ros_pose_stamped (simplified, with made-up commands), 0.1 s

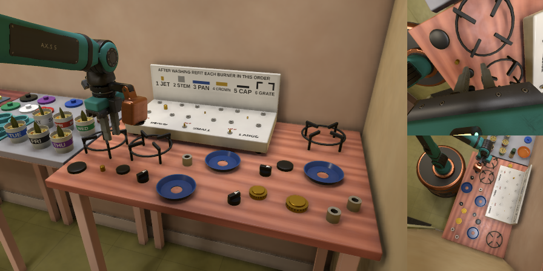R 499 158 92, 0 0 -100, 98 21 0, 26. Camera 45 -569 522, 67 56 -48, 63 -77 -2
pose: {position: {x: 0.4991, y: 0.1583, z: 0.0921}, orientation: {x: 0.628, y: 0.779, z: 0.000, w: 0.001}}
gripper: {position: 0.0259}

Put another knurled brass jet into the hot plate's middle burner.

pose: {position: {x: 0.4464, y: 0.1453, z: 0.0674}, orientation: {x: 0.610, y: 0.792, z: 0.000, w: 0.001}}
